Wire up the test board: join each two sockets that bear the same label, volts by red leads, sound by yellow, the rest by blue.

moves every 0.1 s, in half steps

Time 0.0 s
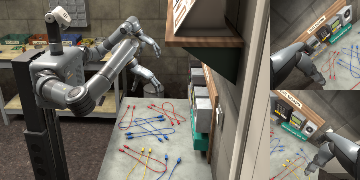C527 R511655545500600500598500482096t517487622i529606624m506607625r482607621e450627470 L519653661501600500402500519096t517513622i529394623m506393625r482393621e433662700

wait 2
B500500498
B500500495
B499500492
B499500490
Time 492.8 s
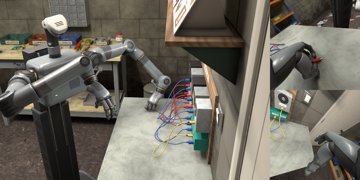C527 R464671527500600500574500433096t517487622i529606623m506607625r482607621e373642494 L522755672485598514554496584009t518471607i526436609m506456575r487460567e484652699

L500500500
hold
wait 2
Lt499498500i500502500
Lt500495500i500505500
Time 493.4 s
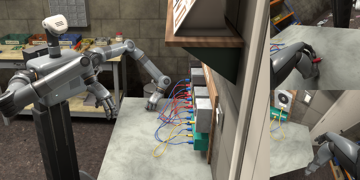C527 R464671527500600500574500433096t517487622i529606623m506607625r482607621e373642494 L523755672485598514554496584007t517470607i525437609m506456575r487460567e484652699

hold
Li500505500
Li500505500
Lt500501499i500502498
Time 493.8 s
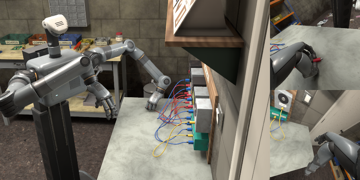C527 R464671527500600500574500433096t517487622i529606623m506607625r482607621e373642494 L522755672485598514554497584002t518467608i525442609m506456575r487460567e484652699

Lt501493496i499508495m500500498r500500498
Lt502485492i499514491m500500497r500500497
Lt503482491i499515491m500500497
Lt504481491i499516491m500500497r500500497
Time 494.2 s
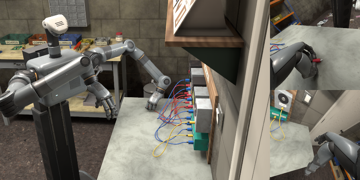C527 R464671527500600500574500433096t517487622i529606623m506607625r482607621e373642494 L523755672485598514554497584000t516465606i525444607m506456572r487460564e484652699

Lm500500497r500500497
Li499516490m500500497r500500497
Lm500500497r500500497
hold
Lm500500497r500499497
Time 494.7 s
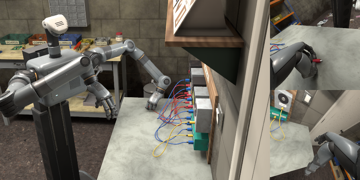C527 R464671527500600500574500433096t517487622i529606623m506607625r482607621e373642494 L523755672485598514554497584000t515465606i525444608m506456568r487460560e484652699

hold
Li499517489m500500497
Lr500499499
hold
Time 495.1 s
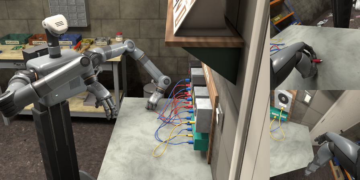C527 R464671527500600500574500433096t517487622i529606623m506607625r482607621e373642494 L523755672485598514554496584000t515465606i525444608m506456564r487458557e484652699

Lt512483491m500499499r500499499
Lt513483491
hold
Lt511482490
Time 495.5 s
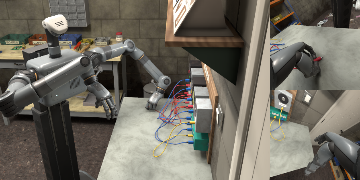C527 R464671527500600500574500433096t517487622i529606623m506607625r482607621e373642494 L523755672485598514554496584000t524466607i525444609m506455563r486458556e484652699

Lt507482490
Lt503482490i499517488
hold
hold
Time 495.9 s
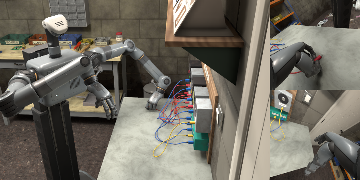C527 R464671527500600500574500433096t517487622i529606623m506607625r482607621e373642494 L523755672485598514554497584001t528466607i525444609m506455563r486458556e484652699

hold
hold
L490472501
L480442501500504500500
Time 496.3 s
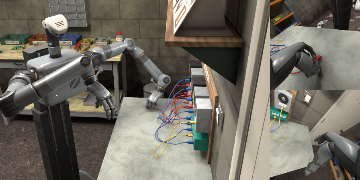C527 R464671527500600500574500433096t517487622i529606623m506607625r482607621e373642494 L521751672485598514555496584001t528466607i525444609m506455563r486458556e483649700

L476420494502520502500
L475414486504540504500
L483428483506558506500
L491452481505570508500
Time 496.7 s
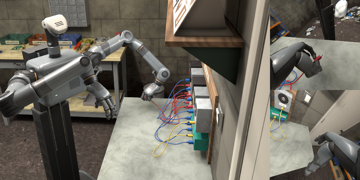C527 R464671527500600500574500433096t517487622i529606623m506607625r482607621e373642494 L517735670489597522579496561001t528466607i525444609m506455563r486458556e482637698

L499470484507574509500
L503476488508574507500
L507478490508574505500
L510478495506574502500
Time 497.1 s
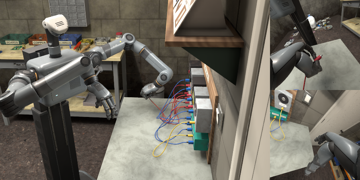C527 R464671527500600500574500433096t517487622i529606623m506607625r482607621e373642494 L518730668500595530600497509001t528466607i525444609m506455563r486458556e485641697

L518478499504574502500
L522478504504574502500
L525476510504574500500
L531474516502574500500
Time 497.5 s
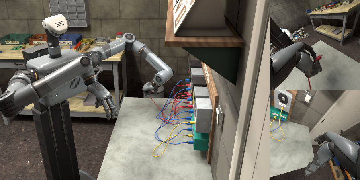C527 R464671527500600500574500433096t517487622i529606623m506607625r482607621e373642494 L523725669514595529592499461001t528466607i525444609m506455563r486458556e486641695

L537472521500574502500
L540468527500572504500
L546464533500572504500
L551462538498574506500
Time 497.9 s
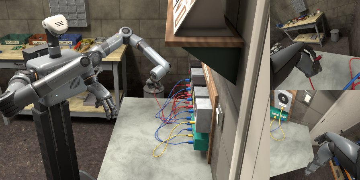C527 R464671527500600500574500433096t517487622i529606623m506607625r482607621e373642494 L532719674525595518558500418001t528466607i525444609m506455563r486458556e482631696

L557458544499574508500
L565454549499572510500
L578456554499572510500
L592462559501572512500
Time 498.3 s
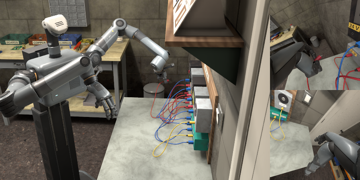C527 R464671527500600500574500433096t517487622i529606623m506607625r482607621e373642494 L549708685523597503499503400001t528466607i525444609m506455563r486458556e474617695

L602476562503570512500
L606492558505562512500
L594502535503538508500
L573504511500514502500
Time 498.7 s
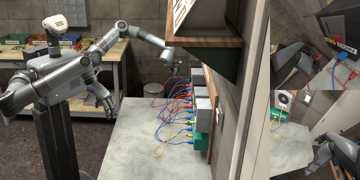C527 R464671527500600500574500433096t517487622i529606623m506607625r482607621e373642494 L570706695515599498463504407001t528466607i525444609m506455563r486458556e476620696

L546502497
L522500496
L506498496
hold
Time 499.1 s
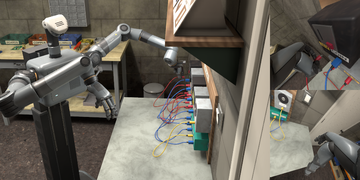C527 R464671527500600500574500433096t517487622i529606623m506607625r482607621e373642494 L574706694516599498463504407001t528466607i525444609m506455563r486458556e479626696

hold
hold
L508500501500498498500
L514498499
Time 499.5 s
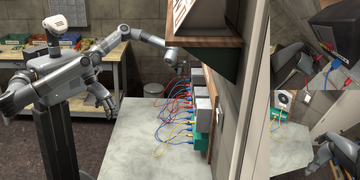C527 R464671527500600500574500433096t517487622i529606623m506607625r482607621e373642494 L576706694517599498464504407001t528466607i525444609m506455563r486458556e479626696

L516498497500498498500
L516498497500498496500
L514498497
L510500499
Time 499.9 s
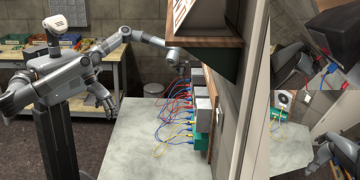C527 R464671527500600500574500433096t517487622i529606623m506607625r482607621e373642494 L579706693518598498465505407001t528466607i525444609m506455563r486458556e481629696

L508500499
L508498499
L506498498
L504500500
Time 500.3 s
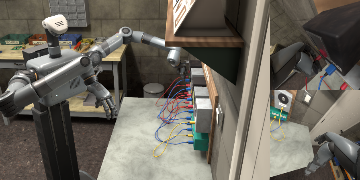C527 R464671527500600500574500433096t517487622i529606623m506607625r482607621e373642494 L580706693518598498464505407001t527466607i525444609m506455563r486458556e482631696

L502500500
hold
hold
L504500500500500498500
L506500500500500494500
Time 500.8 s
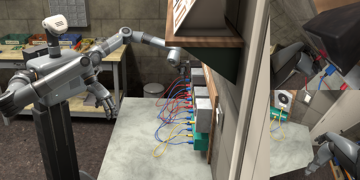C527 R464671527500600500574500433096t517487622i529606623m506607625r482607621e373642494 L581706693519598498465505407001t527466607i525444609m506455563r486458556e482631696

L508502501499500492500
L510500501498500494500
L514500499
L516500497500500498500
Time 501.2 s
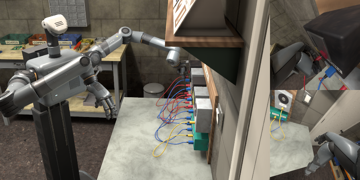C527 R464671527500600500574500433096t517487622i529606623m506607625r482607621e373642494 L582706694523597498465506407001t526466607i525444609m506455563r486458556e482631696

L514500497
L514500495
L515500493
R504502498 L515500493
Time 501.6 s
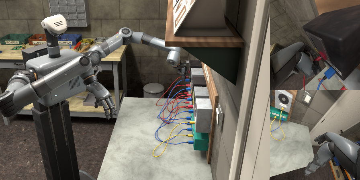C527 R463670528500600500574500433096t517487622i529606623m506607625r482607621e373642494 L582706694523597498465507406000t525466607i525444609m506455563r486458556e483632696

hold
hold
L508500497t503486493i499513491
L504502500500500500500t501495498i500505497
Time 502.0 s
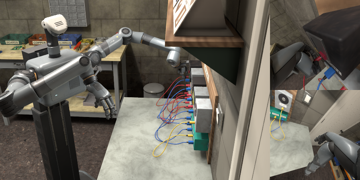C527 R463671527500600500574500433096t517487622i529606623m506607625r482607621e373642494 L582706694524597498465507406001t525467607i525444609m506455563r486458556e483632696

L502502500t500501500i500499500
L500502500500498500500t500501500
L492502499496490498500t500502500i500499500
R502500500 L484502499494482494500t500502500i500498500
